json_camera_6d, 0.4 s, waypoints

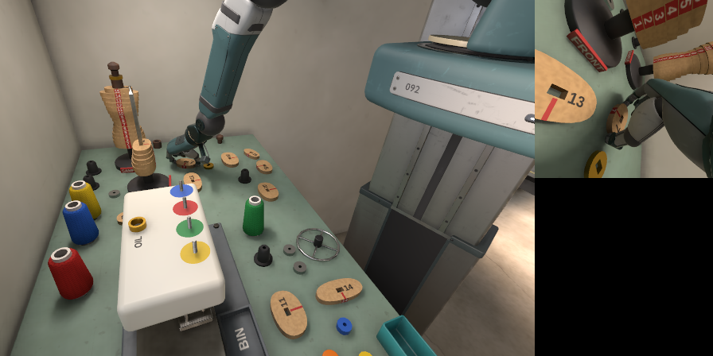R -271 -53 897, -3 46 89, -99 -10 2, 41, tips 15 8 124, 15 85 125, 6 44 69. Base. Camera 478, 7 -84 -54
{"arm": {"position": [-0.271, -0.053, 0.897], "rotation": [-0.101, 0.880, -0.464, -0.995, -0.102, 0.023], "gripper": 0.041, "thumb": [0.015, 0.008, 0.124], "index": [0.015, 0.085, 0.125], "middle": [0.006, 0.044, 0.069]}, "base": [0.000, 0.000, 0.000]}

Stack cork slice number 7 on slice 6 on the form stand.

{"arm": {"position": [-0.271, -0.051, 0.896], "rotation": [0.004, 0.959, -0.285, -0.995, -0.026, -0.099], "gripper": 0.027, "thumb": [0.016, 0.012, 0.124], "index": [0.016, 0.081, 0.125], "middle": [0.006, 0.044, 0.070]}, "base": [0.000, 0.000, 0.000]}
